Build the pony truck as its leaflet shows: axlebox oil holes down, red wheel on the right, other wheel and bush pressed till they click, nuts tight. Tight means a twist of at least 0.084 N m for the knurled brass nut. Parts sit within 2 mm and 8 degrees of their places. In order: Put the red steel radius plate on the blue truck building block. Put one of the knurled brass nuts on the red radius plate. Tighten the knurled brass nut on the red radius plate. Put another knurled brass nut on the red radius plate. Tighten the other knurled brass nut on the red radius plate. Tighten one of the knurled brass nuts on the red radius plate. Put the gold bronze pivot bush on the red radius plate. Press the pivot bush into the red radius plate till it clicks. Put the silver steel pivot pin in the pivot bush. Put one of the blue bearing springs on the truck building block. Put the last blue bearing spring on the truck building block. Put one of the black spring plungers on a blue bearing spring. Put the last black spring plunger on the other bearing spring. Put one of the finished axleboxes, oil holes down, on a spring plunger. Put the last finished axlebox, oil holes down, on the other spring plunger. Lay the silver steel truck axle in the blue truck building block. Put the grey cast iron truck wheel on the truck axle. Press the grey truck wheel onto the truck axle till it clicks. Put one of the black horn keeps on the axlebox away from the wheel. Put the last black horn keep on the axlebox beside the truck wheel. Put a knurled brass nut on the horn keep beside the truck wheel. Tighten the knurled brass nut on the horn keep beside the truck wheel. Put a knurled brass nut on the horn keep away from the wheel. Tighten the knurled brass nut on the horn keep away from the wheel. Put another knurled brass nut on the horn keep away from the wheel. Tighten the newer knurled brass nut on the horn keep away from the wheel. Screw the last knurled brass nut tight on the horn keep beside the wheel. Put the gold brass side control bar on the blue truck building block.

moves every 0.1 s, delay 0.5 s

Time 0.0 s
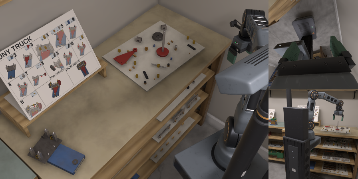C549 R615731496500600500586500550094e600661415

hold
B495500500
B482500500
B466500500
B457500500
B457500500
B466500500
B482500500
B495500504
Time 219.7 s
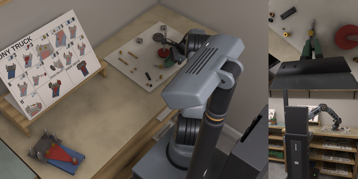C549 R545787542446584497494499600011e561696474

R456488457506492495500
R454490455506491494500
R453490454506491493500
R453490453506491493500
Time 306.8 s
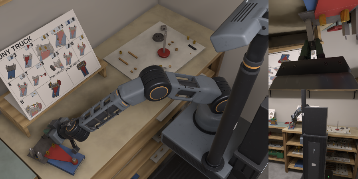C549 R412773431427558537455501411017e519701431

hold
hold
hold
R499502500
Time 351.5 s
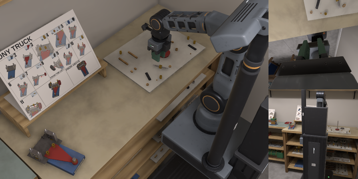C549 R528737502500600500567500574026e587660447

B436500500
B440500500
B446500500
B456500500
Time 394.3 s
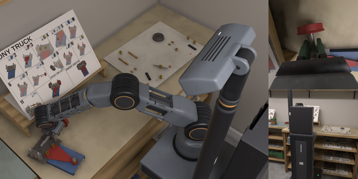C549 R417782440499593536588518457024e493698419

R484504466481498499500
R486518472485498499500
R491524482490499500500
R496521491495500500500
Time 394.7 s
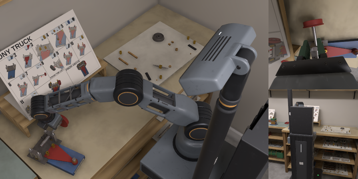C549 R416769437499596526589513456024e496694420

R498514497
R499507499
hold
hold
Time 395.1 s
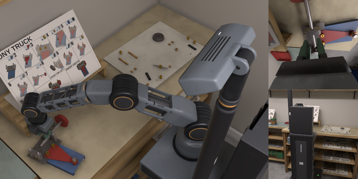C549 R410771425500600503590502456024e493699420

hold
hold
R501503500
R501506500
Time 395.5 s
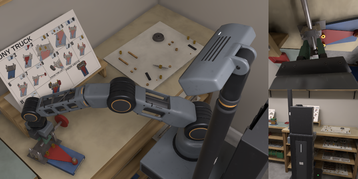C549 R409776423500600501590501456024e491703420

R500511500
R500514500
R500512500
R500508500500499500500
R500504500
hold
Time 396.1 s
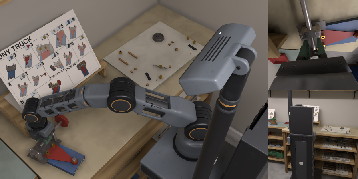C549 R409777423500600501590501456024e490703420

hold
R500499500500500500476
hold
hold
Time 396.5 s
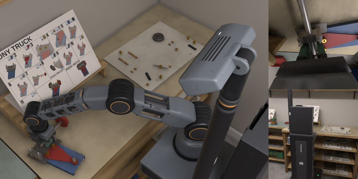C549 R409782423500600501590500456024e489705420

hold
hold
hold
hold
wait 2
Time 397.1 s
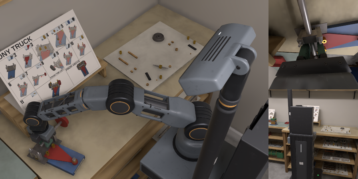C549 R409782423500600501590500457024e489705420

hold
R500501498501500500500
R499501497503501499500
R498501493504500498500
R496501490504500498500
R496501488
R496500488
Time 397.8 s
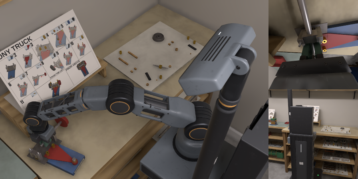C549 R409782423500600501590501457012e489705420

R496500490
R497500492
R498500495
R499500496
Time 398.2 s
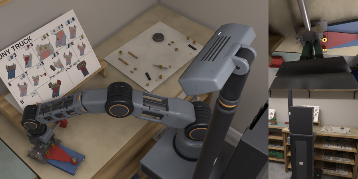C549 R408783421502600505590501456012e488708418

hold
hold
hold
R500500499
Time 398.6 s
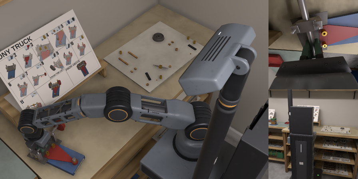C549 R406783417502600506590501456012e487711416

R500500497
R499500496
R499501496
hold
hold
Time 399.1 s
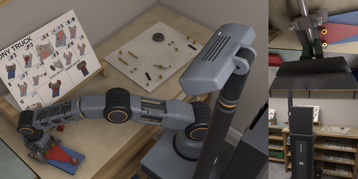C549 R406783416502600506590501457012e487712415

hold
R501500499500500500512
hold
hold
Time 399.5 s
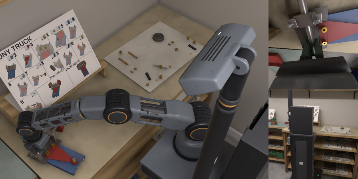C549 R405783415502600506590501457012e486712415

R500500500
hold
hold
hold
hold
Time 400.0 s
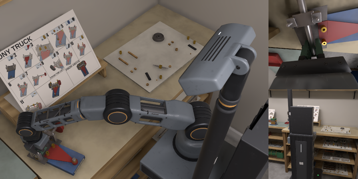C549 R405783415502600506590501457021e487712414

R501500502
R502500505499501500500
R504499508498501501500
R505499511497500501500
R506498512497499501500
R506499512498500501500
R504499509498500501500
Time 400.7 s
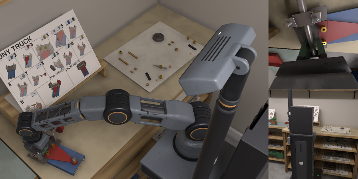C549 R405783415502600506590501457024e487712414

R503499506
hold
hold
hold
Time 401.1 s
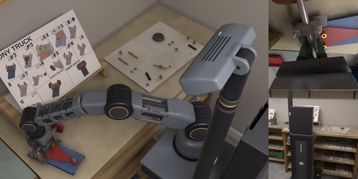C549 R407783419501600503590500456024e488708417

R500500500500500500476
hold
hold
hold
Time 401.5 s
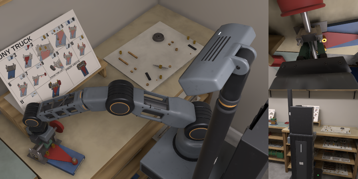C549 R409782422500600501590501456024e489706419

hold
hold
hold
hold
R501500499501501499500
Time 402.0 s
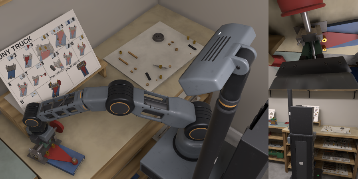C549 R408782422500600501590501457012e489706419

R500499498503501499500
R499499496504500498500
R498498494
R498498495502500499500
R499499497
R500499498
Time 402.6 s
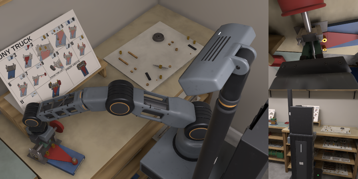C549 R408782422500600501590501456012e489706419

R500499499
R501500500
R501500500
hold
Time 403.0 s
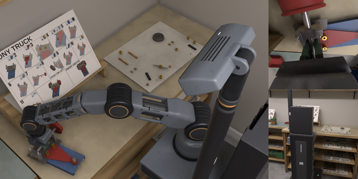C549 R408783420502600505590501456012e488708417

hold
R500500498
R499500496
R498500493
R497500491
R497500491
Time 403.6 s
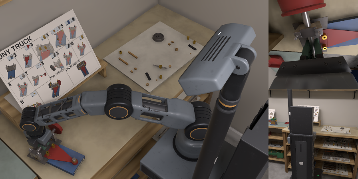C549 R407783420502600505590501456012e488709417

R498500493
R499500496
R500500497
hold
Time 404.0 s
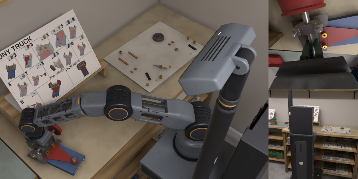C549 R406783418502600505590501456012e487710416

hold
hold
R501500499500500500512
hold
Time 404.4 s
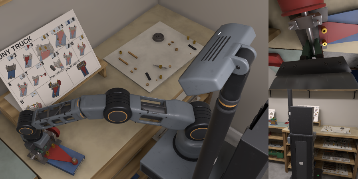C549 R405783416502600505590501456012e487712415

hold
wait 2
R500500501
hold
hold
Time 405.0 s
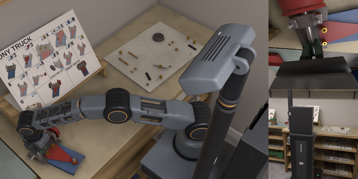C549 R405783415501600505590501457012e487712415

hold
hold
R500495500
R501489500
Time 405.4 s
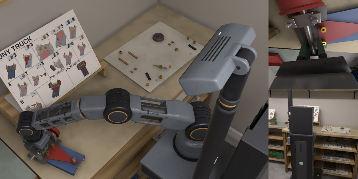C549 R405783415502600505590501457024e487712415

R503479501
R507473503
R516473510501500500500
R526477518501499499540
R535481528502498499540
R541485538503497500540
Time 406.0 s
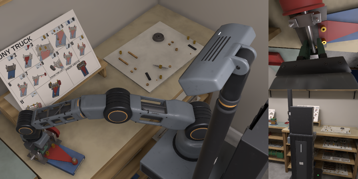C549 R405781415502600505590501456024e487711415

R544489546505496500540
R545491550505495500540
R544493553505495499540
R543495555506495499500
